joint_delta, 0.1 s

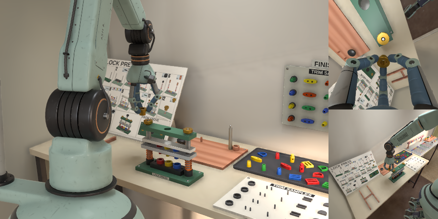R joints -4 12 114 0 47 -99, 415 33 196, -1 0 -100, -23 97 1, 25, tips 0 -21 146, 18 10 146, -17 10 146. Torso joints 288. Base. Camera -826 -506 610, 89 33 -30, 34 -94 -3

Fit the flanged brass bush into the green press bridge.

R560452528506524456485t500512495i484492492m516490492
